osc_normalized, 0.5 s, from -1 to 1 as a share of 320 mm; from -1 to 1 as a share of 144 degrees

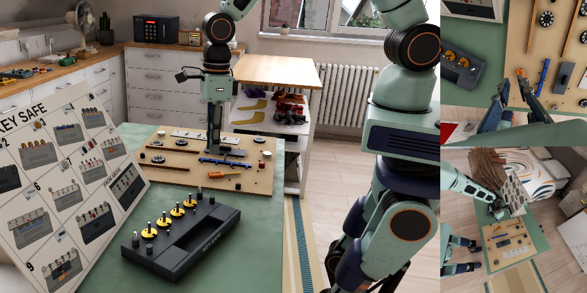R 444 209 115, 0 0 -100, 56 -83 0, 23. Base. Camera 120 995 476, 33 -86 -40, -92 -38 5

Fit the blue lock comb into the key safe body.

[0.013, -0.300, -0.103, -0.001, 0.001, -0.154, 0.67, 0.000, 0.000, 0.000]
